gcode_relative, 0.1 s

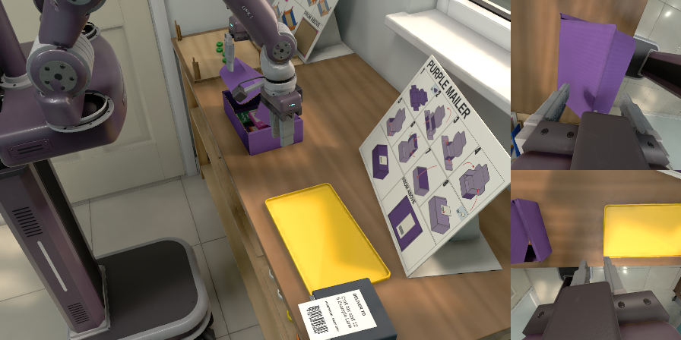R 462 -240 167, 1 0 -100, 16 -99 1, 30. L 476 45 207, -11 -2 -99, -99 -8 11, 94. Base. Camera 179 -1038 793, 20 74 -65, 95 -31 -7

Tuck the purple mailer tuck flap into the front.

T2 G91 G1 X-0.1 Y-1.9 Z-0.1 A-0.1 B0.4 C-0.7 S94.0
